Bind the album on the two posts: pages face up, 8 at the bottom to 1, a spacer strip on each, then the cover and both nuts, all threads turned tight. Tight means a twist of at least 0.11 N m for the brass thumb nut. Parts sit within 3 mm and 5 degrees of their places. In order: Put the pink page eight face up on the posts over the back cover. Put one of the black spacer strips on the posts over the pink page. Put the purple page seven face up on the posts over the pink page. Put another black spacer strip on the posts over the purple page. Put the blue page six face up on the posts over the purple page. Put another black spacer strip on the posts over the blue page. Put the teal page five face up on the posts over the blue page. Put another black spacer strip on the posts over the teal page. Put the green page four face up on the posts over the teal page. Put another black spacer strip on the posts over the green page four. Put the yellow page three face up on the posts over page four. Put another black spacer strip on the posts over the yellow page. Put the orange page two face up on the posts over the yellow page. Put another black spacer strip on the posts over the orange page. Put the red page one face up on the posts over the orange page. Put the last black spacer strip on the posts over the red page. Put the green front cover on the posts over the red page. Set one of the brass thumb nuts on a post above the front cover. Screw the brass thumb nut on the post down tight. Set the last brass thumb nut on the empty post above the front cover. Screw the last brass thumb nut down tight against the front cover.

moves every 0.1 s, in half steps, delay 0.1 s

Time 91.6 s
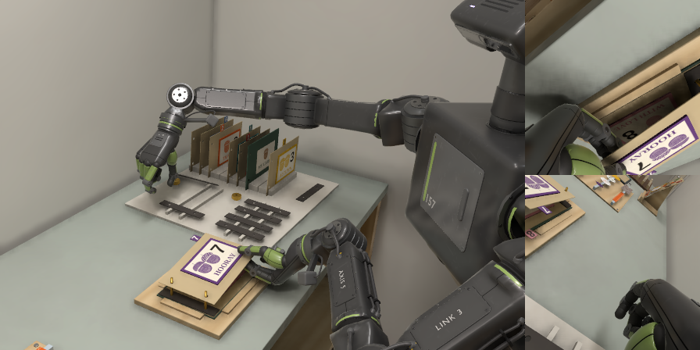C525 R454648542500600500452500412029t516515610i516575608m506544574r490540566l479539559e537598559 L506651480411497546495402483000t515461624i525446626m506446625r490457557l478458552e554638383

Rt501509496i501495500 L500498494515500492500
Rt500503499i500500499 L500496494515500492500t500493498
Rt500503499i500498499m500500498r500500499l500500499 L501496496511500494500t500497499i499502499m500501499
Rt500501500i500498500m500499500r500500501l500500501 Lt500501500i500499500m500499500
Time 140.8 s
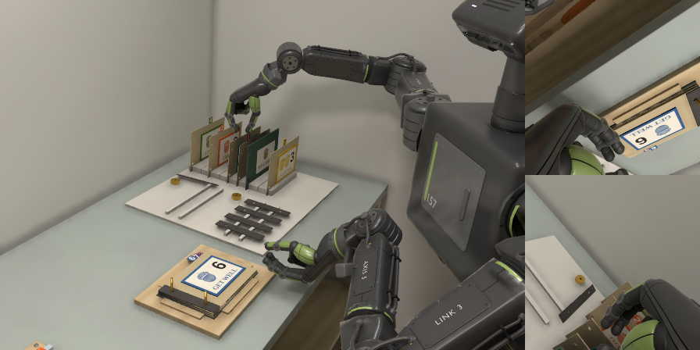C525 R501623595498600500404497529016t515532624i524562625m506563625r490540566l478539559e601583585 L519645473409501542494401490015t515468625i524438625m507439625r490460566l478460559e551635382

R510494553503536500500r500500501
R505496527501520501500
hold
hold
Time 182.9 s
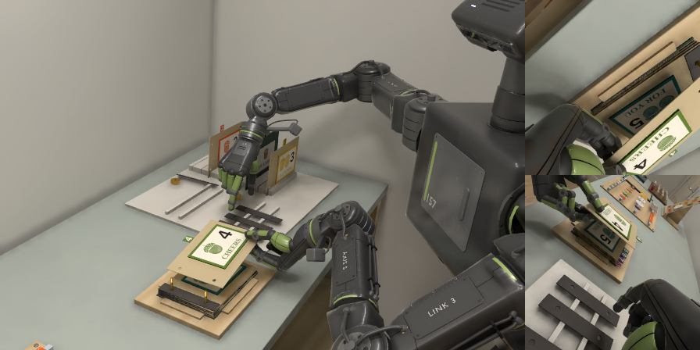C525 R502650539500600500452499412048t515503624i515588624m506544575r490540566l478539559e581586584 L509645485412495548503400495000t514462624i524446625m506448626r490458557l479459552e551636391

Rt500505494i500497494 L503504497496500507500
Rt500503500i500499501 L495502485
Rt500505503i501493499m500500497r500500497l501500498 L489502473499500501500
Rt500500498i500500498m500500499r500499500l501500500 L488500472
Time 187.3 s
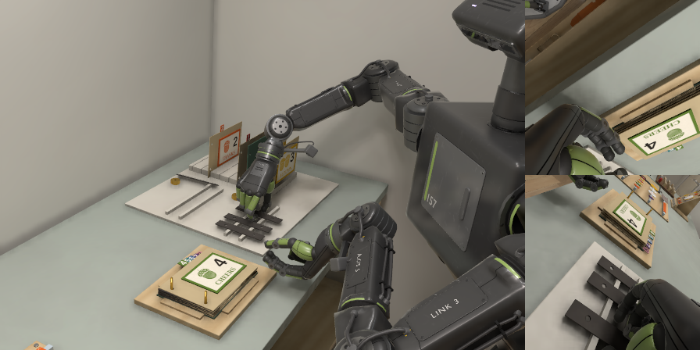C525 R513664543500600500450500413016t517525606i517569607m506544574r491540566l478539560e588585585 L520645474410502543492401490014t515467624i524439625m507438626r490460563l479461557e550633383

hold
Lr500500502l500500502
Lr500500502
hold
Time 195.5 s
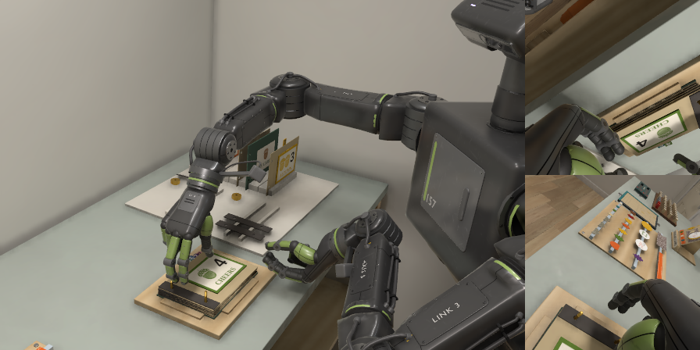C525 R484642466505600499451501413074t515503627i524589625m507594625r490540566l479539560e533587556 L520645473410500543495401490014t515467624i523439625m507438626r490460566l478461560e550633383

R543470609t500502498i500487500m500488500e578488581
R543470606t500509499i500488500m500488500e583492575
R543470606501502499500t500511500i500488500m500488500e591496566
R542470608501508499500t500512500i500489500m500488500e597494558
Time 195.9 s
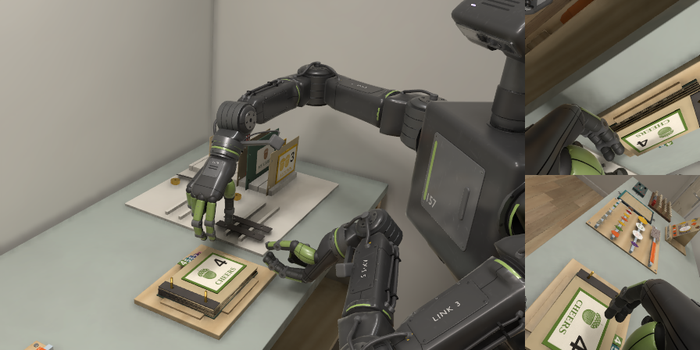C525 R493636490505600498451501413051t515509624i524573625m507578625r490540566l479539560e551585572 L520645474410500543495401490014t515467624i523439625m507438626r490460566l478461560e550633383

R543472609501512501500t500511500i500495500m500488500
R543472609501518501500t500511500i500495500m500493500
R543476609501526499500t500511500m500495500
R542478608503534500500i500499500m500499500
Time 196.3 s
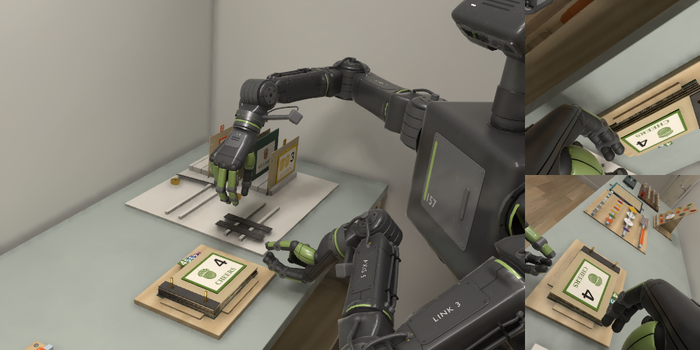C525 R502631515504600498441501419027t515523624i524564625m507565625r490540566l479539560e575585583 L520645474410500543495401490014t515467624i523439625m507438626r490460566l478461560e550633383

R542480608501540501500t500503499i500497499m500496499r500500499l500500499
R543482606501546501500t500504500i500499500m500498500r500501500l500499500e613510507
R543484606504552501500t500502500m500499500r500500499e608514499
R542488605504556501500t500507499i499498500m500498499r500500498l500500498
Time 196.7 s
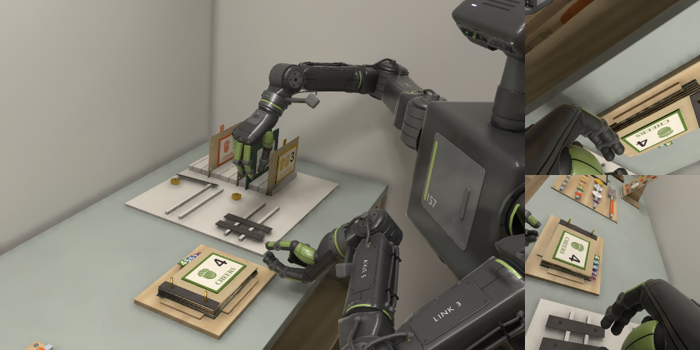C525 R511627539502600498418500442018t515529624i524562625m507562625r490540566l479539560e599587585 L520645474410500543495401490014t515467624i523439625m507438626r490460566l478461560e550633382

R539490599503560503500t500501500i500499500m500499500r500500501l500501500
R537492592503560503500t500504499i500498499m500498499r500500499l500501499
R534492589503562503500t500499501i500502501m500501501r500500501l500500501e569504482
R534492589501562501500e556502481
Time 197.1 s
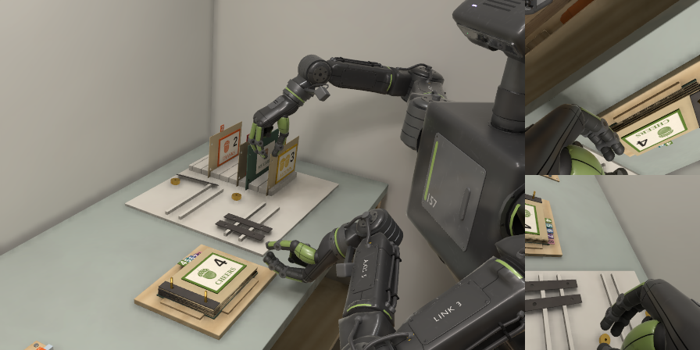C525 R519625560499600499401499484012t515533624i524560625m507561624r490540565l478539559e618588581 L520645474410500543495401490014t515467624i523439625m507438626r490460566l478461560e550633382

R533492588503560503500t500498501i500502501e549500483
R533492585504560501500t500499500e539494485
R534496581503558500500e528498488
R526492568503548503500e517496491
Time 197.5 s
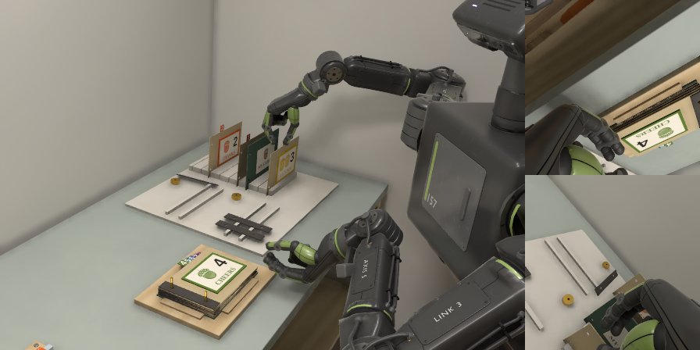C525 R526624580498600500404498529016t515531624i524562626m507562625r490540566l478539559e627587578 L520645474410500543495401490014t515467624i523439625m507438626r490460566l478461560e550633382

R520496552501536501500
R509494525501520501500
R503496506
hold
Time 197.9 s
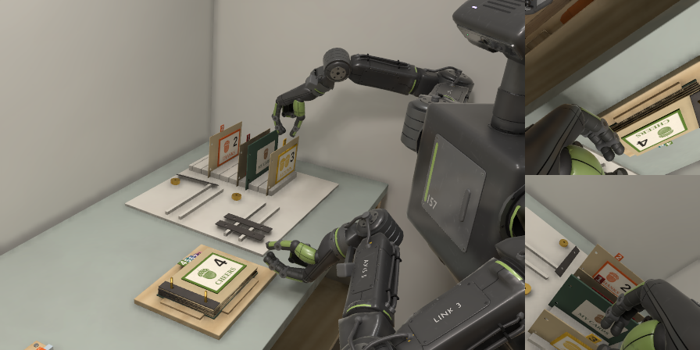C525 R530624590497600502413496550016t515531624i524562626m507562625r490540566l478539559e628587577 L520645474410500543495401490014t515467624i523439625m507438626r490460566l478461560e550634383

hold
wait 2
R497500497
hold
hold
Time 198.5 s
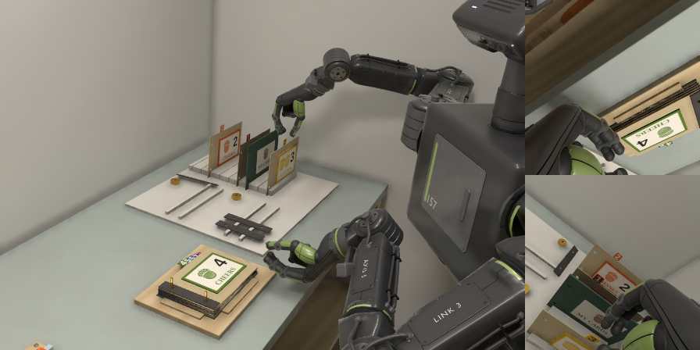C525 R530624589497600502413496550016t515531624i524562626m507562625r490540566l478539559e628587577 L520645474410500543495401490014t515467624i523439625m507438626r490460566l478461560e550634383

hold
R501520499506500505500t500503499i500497499m500499499
R501544499507500510500t501508498i500495498m500496498r500500499l501500499
R500546497505500510500t500503499i500498499m500499499r500500501l501500500
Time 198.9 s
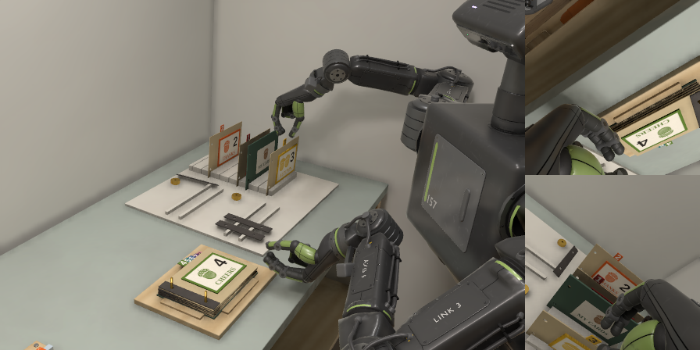C525 R529627590494600504413493549013t515533624i524561625m507561625r490540566l478539559e630588576 L520645474410500543495401490014t515467624i523439625m507438626r490460566l478461560e550634383

R500536497t500506498i499497499m500497499r500500498l501500498
R500522497t499500501i500498501m500498501r500500501l500500501
R500508497
Rt500499502i501498501m500497501
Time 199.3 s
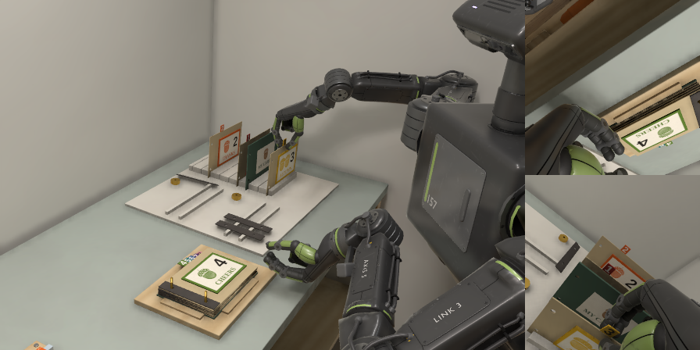C525 R529634590491599505414490549005t515537623i523557625m507558624r490540565l479539559e631589576 L520645474410500543495401490014t515467624i523439625m507438626r490460566l478461560e550634383

Rt500502501i500496500m500496501
Rt500504500i500495500m500496500
Rt500505500i500495500m500495500
Rt500505500
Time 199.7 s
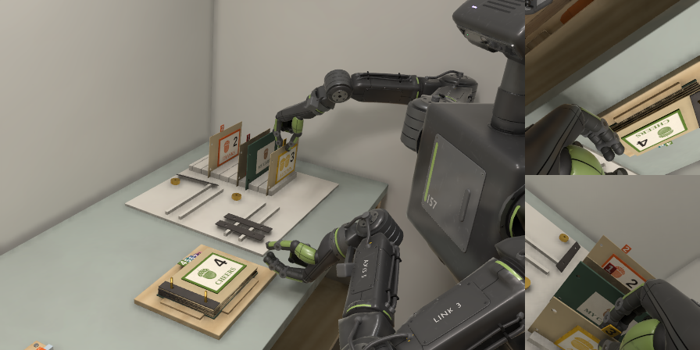C525 R529634589491599505414490549000t515539624i524553626m507554625r490540566l479539560e631589576 L520645474410500543495401490014t515467624i523439625m507438626r490460566l478461560e550634383

Rt501506498i499497499m499497499r500500499l500500499
Rt501513495i498495497m499495497r500500497l501500497
Rt502517492i497492496m499493495
Ri498492496r500500497l501501497
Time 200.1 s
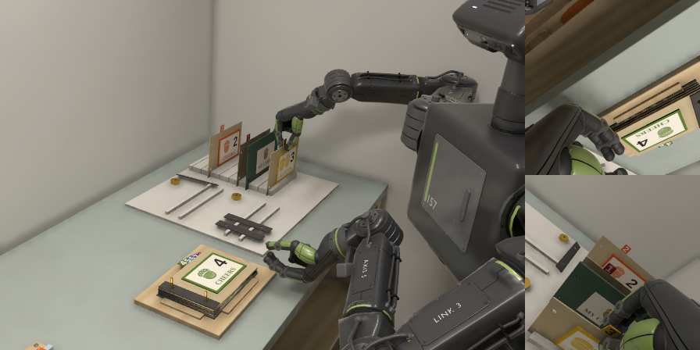C525 R529634590491599505414490549000t515540624i524552625m506552625r490540564l479539558e631589576 L520645474410500543495401490014t515467624i523439625m507438626r490460566l478461560e550634383

Rt502517494i498491497m499492496r500500497l501500497
Rr500500497l500500498
Rr500500497l500500498
R500494497e497508500
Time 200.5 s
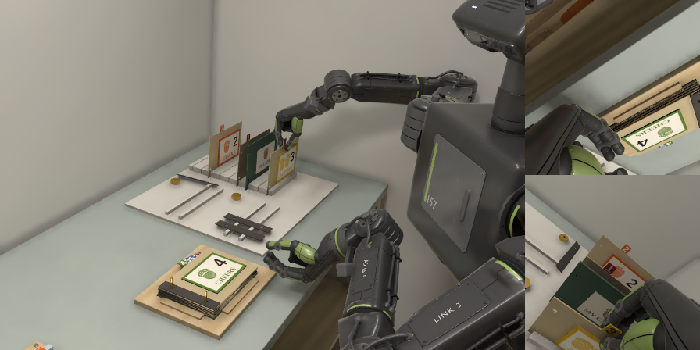C525 R529634590491599505414490549000t515541624i523552626m505552625r490540561l479539555e631589576 L520645474410500543495401490014t515467624i523439625m507438626r490460566l478461560e550634383

R500476497i498491496m500492496r500501497l500501498
R496456493
R483446468
R467446439t502517493r500501498l500501498
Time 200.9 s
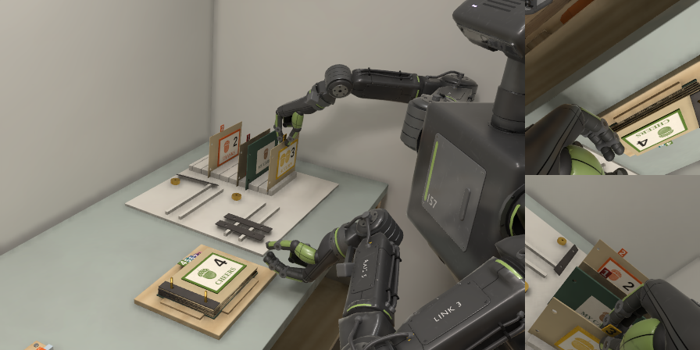C525 R529628588491599505414490550000t515541624i524552625m506552625r490541558l479540553e630588577 L520645474410500543495401490014t515467624i523439625m507438626r490460566l478461560e550633382

R452454417
R444462404e411494531
R441466399r499502499e396496532
R443466400e382494524 L500498500501502501500t500502500i500498500m499499499
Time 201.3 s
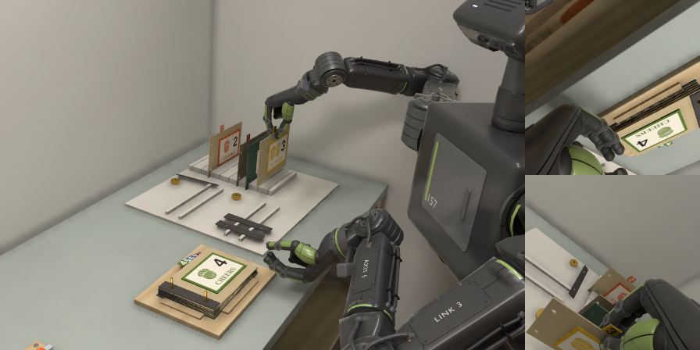C525 R518619570491599505414490549000t515541624i524552625m506552625r490541556l478541551e611586583 L520645474410500543495401490014t515467624i523439625m507438626r490460566l478461560e550633382

R444466399 L503500508498508511500
R447466404496500499500 L503500517492516526500t500502500m500499500
R461476425479500496500 L504500528488524536500
R477486451460502493500 L505500535487530543500
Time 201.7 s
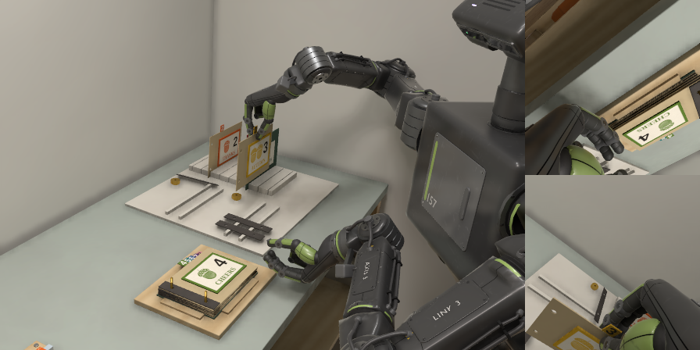C525 R506612549492600502414492550000t515541624i524552625m506552625r490543556l478541551e587585585 L520645477414491550507400493017t515469624i523437625m506437625r490460566l478461560e549632383

R495494476447502492500 L506498541486532547500
R507500493442500492500 L506498541485534549500
R508502500440500491500 L504498539485534549500
R507504498440502491500 L503498538487534549500
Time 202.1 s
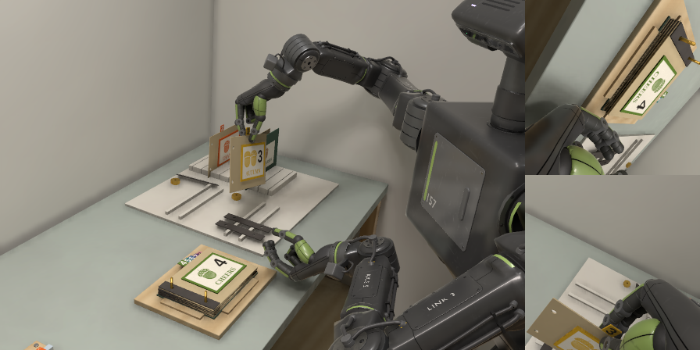C525 R505612543498593463414517549000t515541624i524552625m506552625r490543556l478541551e592585585 L521644487436470571540408498017t515470624i523437625m507437625r490460566l478461560e546628383

R507506496442502492500e535512500 L503496538487532549500e490488505
R507508496443502491500 L501496540485532549500e484476515
R508508497445502492500 L500494544485532546500e482476519
R508508497447502492500 L499490548487530543500e494492519
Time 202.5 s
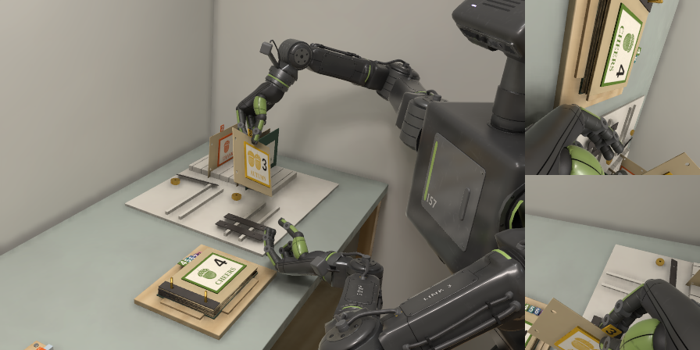C525 R506613541504569428417543536000t515541624i524552625m506552625r490543556l478541551e599587585 L523643496468461586569428493017t515470624i523437625m507437625r490460566l478461560e543624386

R506504497457502493500 L499484551491520527500e495500528
R504500496469502495500 L495478547496508510500e491494538
R504500496483500498500 L497484530500502503500e494494530
hold
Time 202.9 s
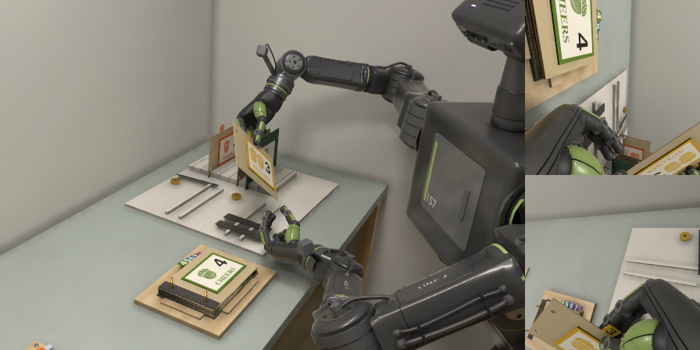C525 R507614541505545411420555523000t515541624i524552625m506552625r490543556l478541551e601588585 L522640507486462591579441487017t515470624i523437625m507437625r490460566l478461560e542623392

hold
hold
hold
hold
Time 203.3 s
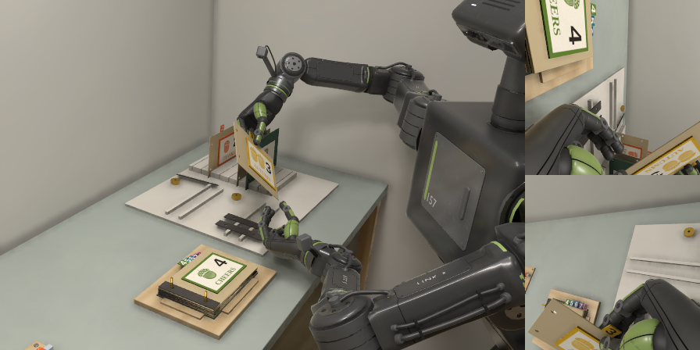C525 R507613540506545411420555522000t515541624i524552625m506552625r490543556l478541551e601588585 L522640508486461591579441487017t515470624i523437625m507437625r490460566l478461560e542623392

R503498500
R504498498
R504498498
hold
hold
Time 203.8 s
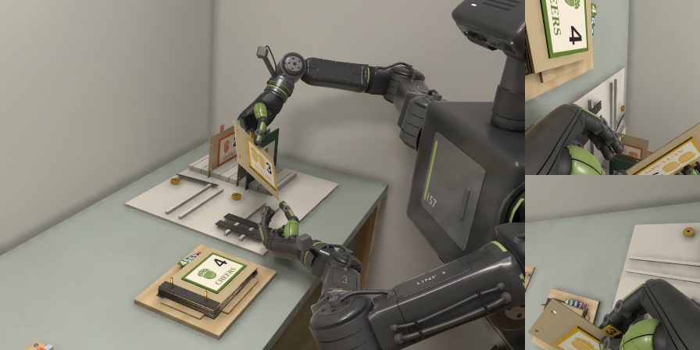C525 R508614541506545411420555523000t515541624i524552625m506552625r490543556l478541551e601588585 L522640508486461591579440487017t515470624i523437625m507437625r490460566l478461560e542623392

L501496520503500503500e508518518
L499492542506502503500e518536533
L498486555506502503500e523540543
L496480554e524534544
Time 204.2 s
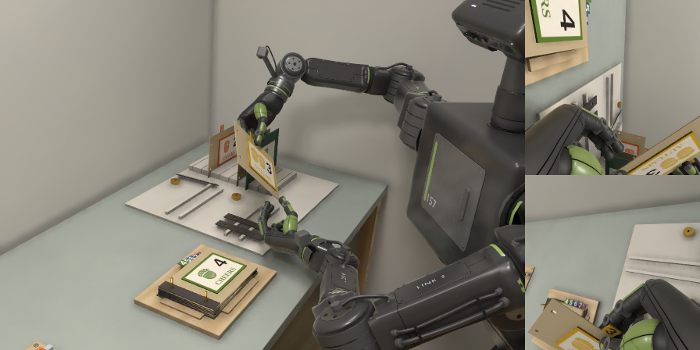C525 R508614541506545411420555523000t515541624i524552625m506552625r490543556l478541551e601588585 L522639516488458590580442484017t515470624i523437625m507437625r490460566l478461560e546629398

L497480544e521528536
L497482530t500495500i500505500m500505500e518520528
L499490516e513516515
L499494504i500505500m500505500e509512508
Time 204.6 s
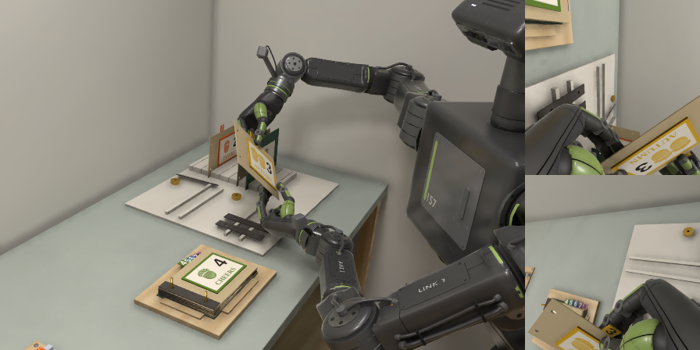C525 R508614541506545411420555523000t515541624i524552625m506552625r490543556l478541551e601588585 L521635523488458590580443484011t515466624i523441625m507441625r490460566l478461560e549634403

Lt500496500i500505500m500506500e506508505
Lt500496500i500505500m500505500
Lt500496500i500505500m500506500
Lt500496500i500505500
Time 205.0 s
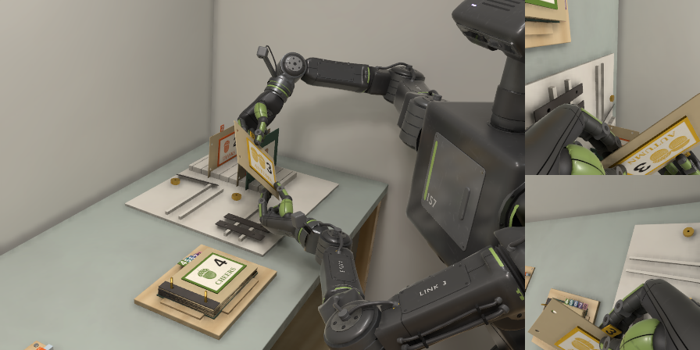C525 R508614541506545411420555523000t515541624i524552625m506552625r490543556l478541551e601588585 L521635523488458590580443484002t515463625i524446626m507446626r490460566l478461560e550635403

Lt501496499i500502499m499502499
Lt501491497i499503498m499504497r500500497l501499498
Lt502486494i498504497m499505496
Lt501488495r500500497l501499497
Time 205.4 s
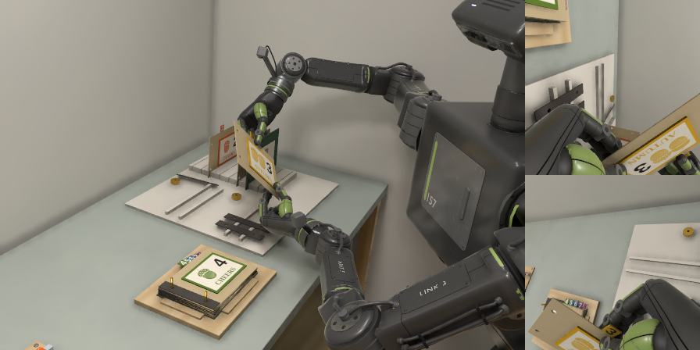C525 R508614541506545411420555522000t515541624i524552625m506552625r490543556l478541551e601588585 L521635523488458590580443484000t515461624i524446625m506447625r490460564l479460558e550635403

Rt501512495i498492497m500494497 Li499507498m500507497r500500497
R501496501t500504499i499497499m500498499 Lt501491497i499506498l500500498
Rt500499500i500501500m500501500 Lm500506498r500500497l500500498
R501494501t500497500i500504500m500503500 Lt501491498i499504499m499505498l500500498
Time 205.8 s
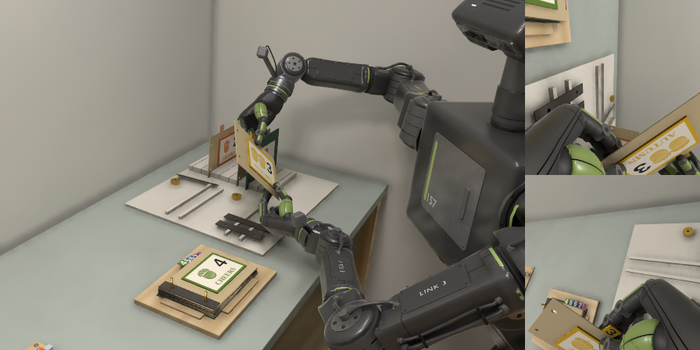C525 R508614541506545411420555523000t514539625i524553626m506553625r490543556l478541551e601588585 L521635523488458590580443484000t515462624i523447625m507448625r491460561l479460556e550635403

R500492508t500501500i500501500m500501500 L503500494t500492498m499504498r499500497l500499498
R498482531501498501500t500499500i500502500m500502500 L504504479501496493500l500499498e512516487
R496474548503492506500t500492500i500509500m500509500r500499502l500499501 L501508460504492484500r500499498l500499498e527534474
R491488530510478515500t500479500i500520500m500520500r501497503l501497503 L498504452508484471500l500499498e537544475
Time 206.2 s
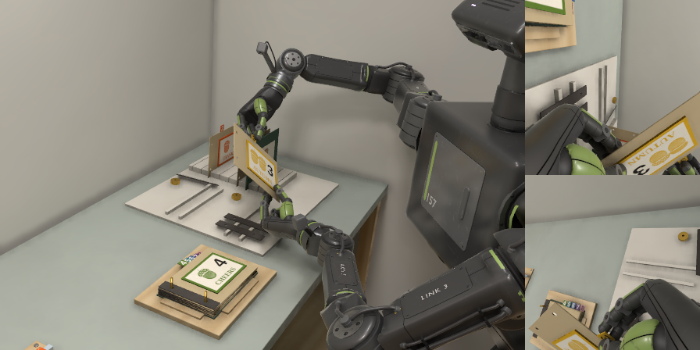C525 R507611548507546411418554521005t514536625i524557626m506557625r490543556l478541551e600588585 L521637519483458589577438486000t515462624i524447626m506448625r490460558l478459553e553638400

R487510496521462525500t501473500i500524500m500528500r500499505l501498505 L494498454510476460500m500503498r500499499e534536488
R484524477525452532500i500521500m500521500r500499504 L493494455513474454500r499498499e525524496
R485528472525452532500 L491492456513474454500
R486530471525452532500r500500502l500500502 L490494455513472451500e507506504
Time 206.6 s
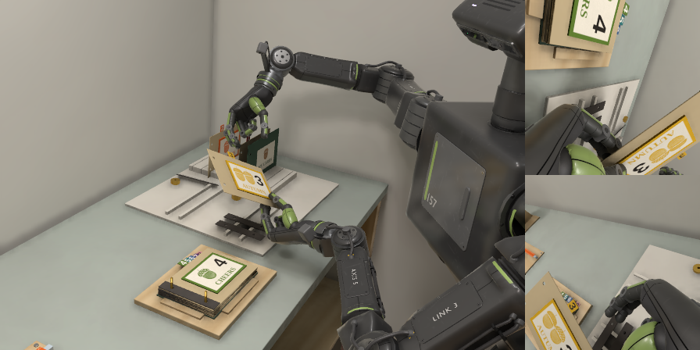C525 R504615546522563425406533500058t515511625i524583626m506584625r490541561l479539556e592588585 L518636509454462580556417492000t515462624i524447626m507447625r490458557l478458552e559644397

R488530469527450533500r500500502 L490492455513472451500e503504508
R488528469527452533500r500500502l500500502 L491490456513472454500e493494510
R490528469525452532500r500500502 L491490456513472454500e475474507
R490528469525452532500r500500502l501500502 L489488457513472454500e458456504
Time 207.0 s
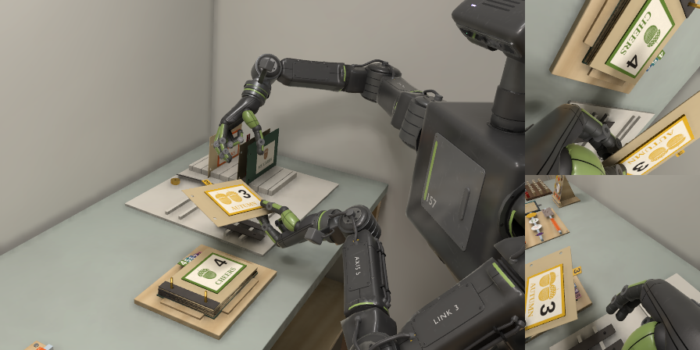C525 R501623540528581449406513469060t515509625i524584626m506584625r490541564l478539558e585587584 L515636499427477564524403493000t515462624i524447626m507447625r490457557l478458552e557642398

R490530469525452532500r500500502 L487492455513472454500e453450497
R490530469525452532500 L484502452511476459500e461456486
R492530471524452533500 L481514450509480464500m500503499e479474475
R493530469524452533500 L483526457505488480500
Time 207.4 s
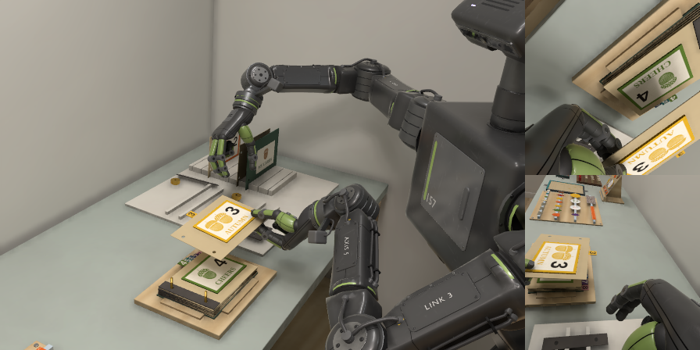C525 R498631535521595475422501438060t515509625i524584626m506584625r490541566l479539559e578586583 L510638488413498549495401487000t515462624i524447626m507447625r490457557l478458552e549634394

R493532469525452532500 L488530466
R495542470525452532500 L494522480500500500500
R496552475522458529500 L498506493500500500500
R500558486513474518500
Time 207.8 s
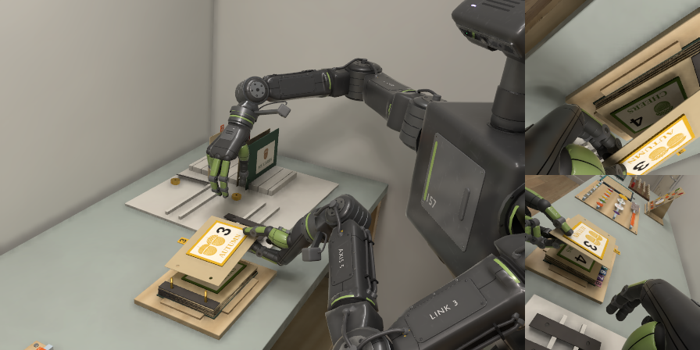C525 R496641530503600498448500415060t515509625i524584626m506584625r490541566l479539559e573586582 L508642484412500547492401486000t515462624i524447626m507447625r490457557l478458552e551635389

R503556494
R503534500
hold
R503496497
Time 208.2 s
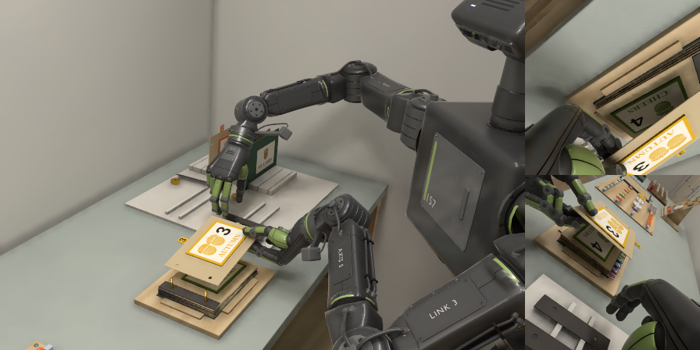C525 R496649530500600500452500413060t515509625i524584626m506584625r490541566l479539559e572586582 L508642484412501547492401486000t515462624i524447626m507447625r490457557l478458552e551635389

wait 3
R501496499
hold
R501496499
hold
hold
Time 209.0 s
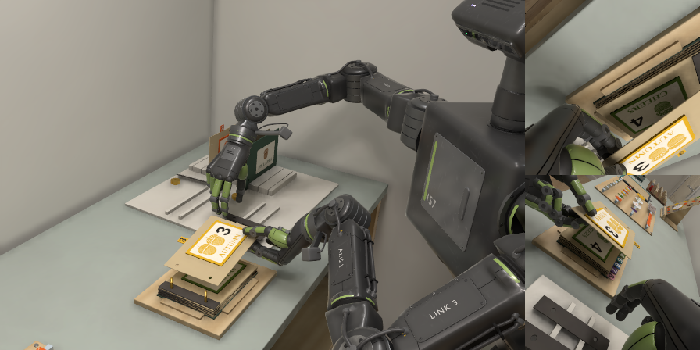C525 R496648529500600500451500413060t515509625i524584626m506584625r490541566l479539559e572586582 L508642484412500547492401486000t515462624i524447626m507447625r490457557l478458552e551635389

hold
Rt500498500i499503500m500495499
Rt500491501i497510501m499479490
Rt500484500i494517500m499466472
Rt500482498i494517498m500468457
Ri495510497m501481465
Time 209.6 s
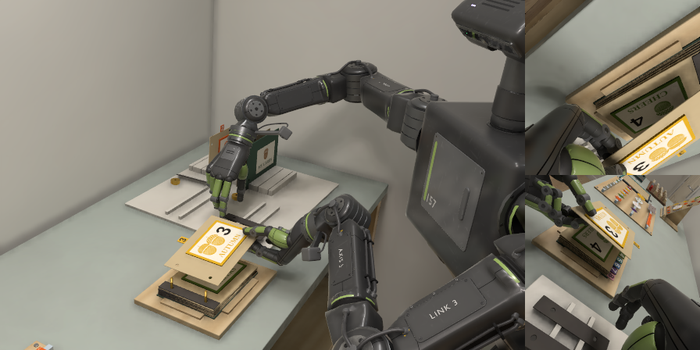C525 R496649529500600500451500413065t515497625i519599626m505555605r490541566l479539559e572586582 L508642484412500547492401486000t515462624i524447626m507447625r490457557l478458552e551635389

Rt500493498m501494482
Rm501498493
Ri499501500m500500495
Rm500500496
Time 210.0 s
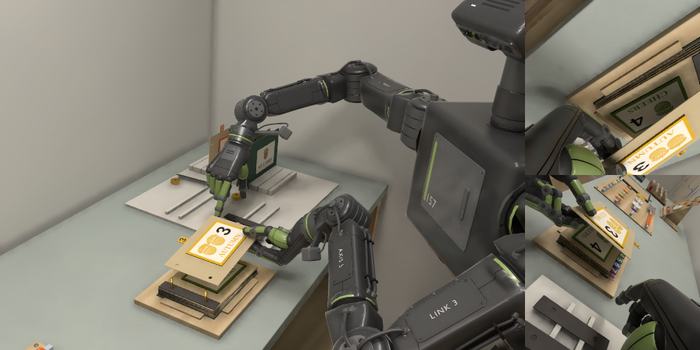C525 R496649529500600500451500413072t515488623i516605624m506543577r490541566l479539559e572586582 L508642484412500547492401486000t515462624i524447626m507447625r490457557l478458552e551635389

hold
hold
Rt500515502i500491502 L498506487499498504500
Rt500516502i500489502 L494514478499496507500
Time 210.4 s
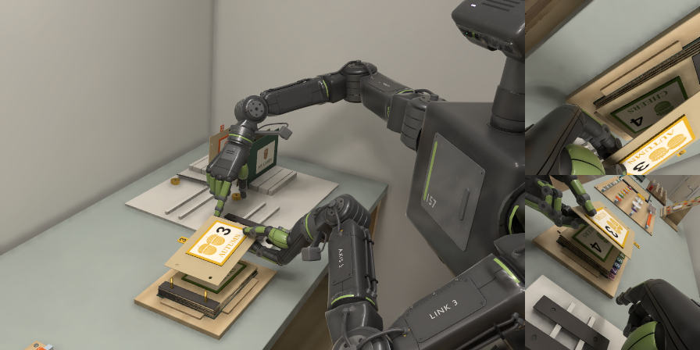C525 R496649530500600500451500413072t515488623i515605624m506544574r490541566l479539559e572586582 L508642484412500547492401486000t515462624i524447626m507447625r490457557l478458552e551635389

Rt500509501i500487501 L494516478497496506500
Rt500504500i500496500 L495512482497496506500
Rt500502500i500497500 L498506490
Rt500504500i500498500m500500499
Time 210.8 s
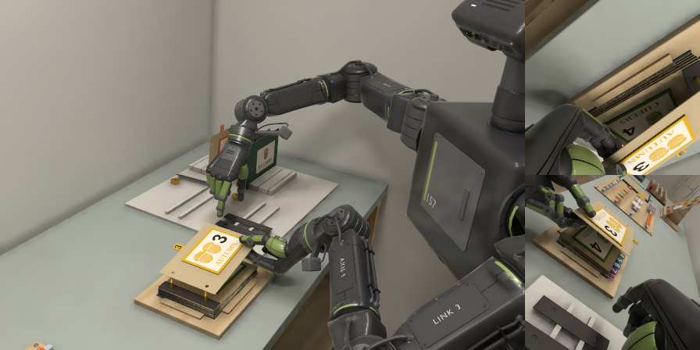C525 R496648529500600500451500413051t515502625i515592626m506544574r490541566l479539559e572586582 L506646480410497544497401487000t515462624i524447626m507447625r490457557l478458552e552636386

Rt500507500i500493500m500500497r500500497l500500498 Li499505498m499502500
Rt500501500i500499500m501500500r500499500l500501500
Rt500499499i500499497m500500501l500500501
Rt501503494i500492485 L501500499
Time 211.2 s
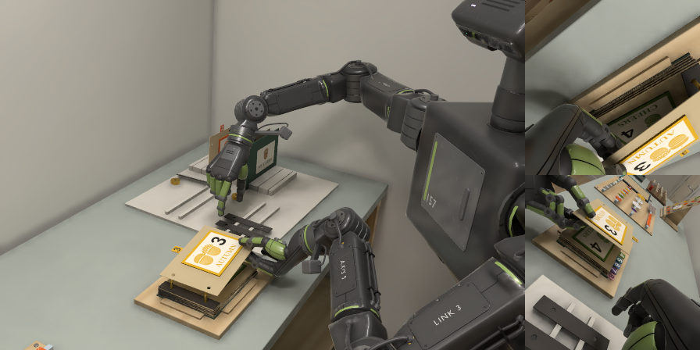C525 R496649530500600500451500413045t515506625i515588626m507544573r490540565l479539559e572586582 L506646480410497544497401487000t515462624i524447626m506447626r490457557l478458552e552636386

Rt501509485i501490483r500500501 L501504499
Rt501510490i500497497 L501506499
Rt499505496i500499502m500500497r500501498l500500498 L503506497
Rt499501494i500499496m500500501r500501500l501500500 L503504497504500498500
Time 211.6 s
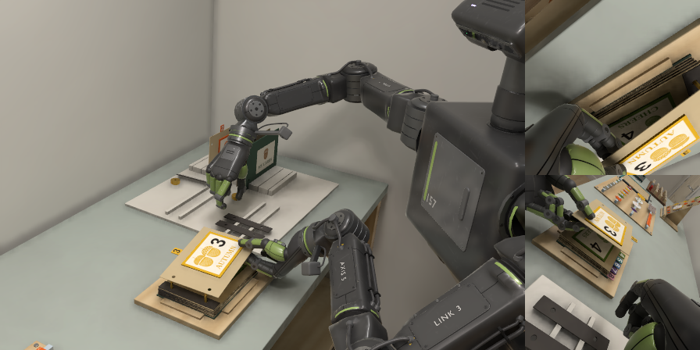C525 R496649529500600500451500413032t517515613i515581615m506544574r490540566l479539560e572586582 L506647480410497544497401487000t515462624i524447626m506447626r490457557l478458552e553637386

Rt499500497i500498496m500500501 L501500496508500497500
Rt499502498i500498499m500500498r500500498l500501498 Lm500503498
Rt500499500i500501500m501500500r500500501l500501500
Rt500501499i500498498m500500499r500500499l500500499
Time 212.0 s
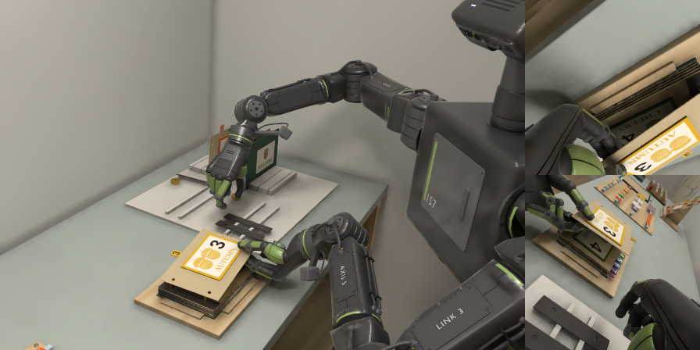C525 R496648529500600500451500413029t515516610i515578612m506544573r490541564l479539558e572586582 L506648479410497544496401484000t515462624i524447625m506447626r490457557l478458552e553638385

Rt500502499i500498498m500500497r500500497l500500498
Rt500498500i500501500m499500501r500500501l500500501
Rt500498500i500503500m500500502l500500502 L501494499
Rt500499500i500500499m500500502r500500502l500500501 L501490499
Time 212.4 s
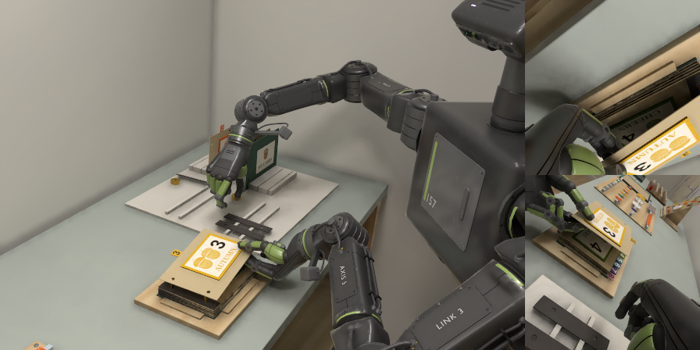C525 R496649530500600500451500413029t515516609i516577610m506543572r490540564l479539558e572586582 L506648479410497544496401484000t515462624i524447625m506447626r490457557l478458552e553637385

Rt500503500i500497499m500500497r500500497l500500497 L503484500
Rt500503500r500500497l501500497 L503482500
Rm500500497r500500497l501501497 L501480499
Rm500500497r500500497l501501498 L503482497
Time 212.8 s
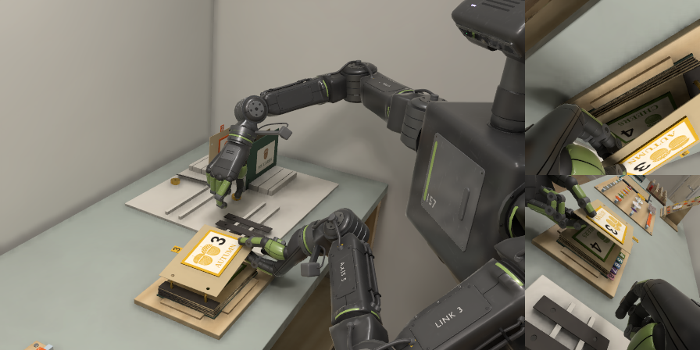C525 R496649529500600500451500413027t515518609i516575609m506543571r490540563l479539557e572586582 L506645479410497544496401484000t515462624i524447625m506447626r490457557l478458552e552636385

Rm500500497l500500498 L503488497
Rm500500497r500500497l500500498
Rm500500497l500500498
Rr500501498l500501498
